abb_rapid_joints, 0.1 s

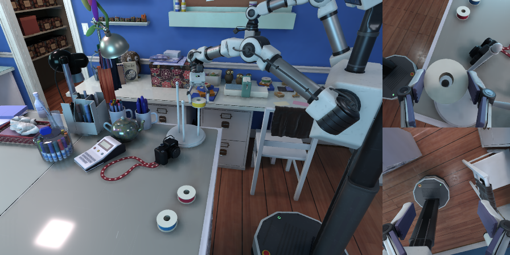R joints 155 0 86 0 -69 0, 564 -249 322, 0 0 -100, 0 -100 0, 96. L joints 120 -14 51 -23 -102 138, 613 231 215, -41 57 -71, 81 59 0, 66. Torso joints 778. Camera 120 1090 684, 45 -72 -53, -85 -53 -1
T_ROB_R: MoveAbsJ [155.1,0.0,86.4,0.0,-68.6,0.0], vmax, fine, tool0;
T_ROB_R: g_MoveTo 96.0;
T_ROB_L: MoveAbsJ [120.4,-13.7,51.2,-23.3,-101.8,138.1], vmax, fine, tool0;
T_ROB_L: g_MoveTo 66.3;
Set_torso [778.1];

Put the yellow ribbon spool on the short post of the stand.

T_ROB_L: MoveAbsJ [119.6,-13.7,51.7,-23.3,-100.6,138.8], vmax, fine, tool0;
T_ROB_L: g_MoveTo 58.0;
